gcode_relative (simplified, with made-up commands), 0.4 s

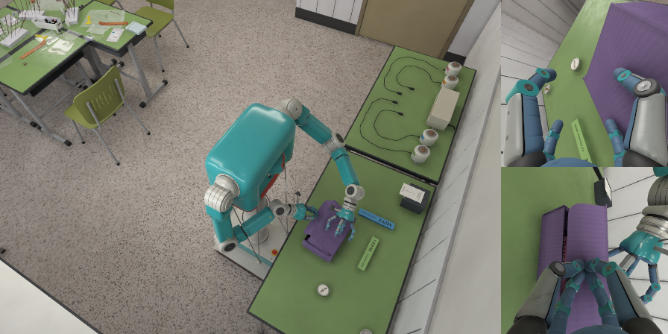R 351 25 909, 74 51 -43, 67 -62 41, 4, tips 0 -9 124, 9 0 123, 0 9 123, -7 0 123. L 492 -14 925, 10 -83 -55, -99 -3 -14, 100, tips 0 57 123, 56 0 124, 0 -56 123, -55 0 124. Base. Camera 523 -735 2501, -32 44 -84, 84 54 -4

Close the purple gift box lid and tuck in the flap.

T1 G91 G1 X16.0 Y-0.8 Z-6.0 A-0.3 B-3.5 C-0.2 S2.6
T2 G91 G1 X2.6 Y0.1 Z0.8 A0.0 B2.1 C0.1 S100.0
T2 M100 (ring) -0.9 0.0 -0.5
